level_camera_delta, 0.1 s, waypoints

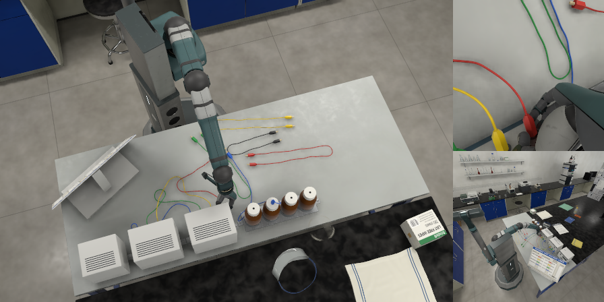R -77 1902 578, -38 68 -63, 65 68 34, 10, tips 19 29 106, 18 66 108, 6 43 73. Base. Camera 1943, -3 91 41, 100 3 0

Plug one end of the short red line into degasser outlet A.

R503494505499501499504t498496500i500501500m500500500 B500500500
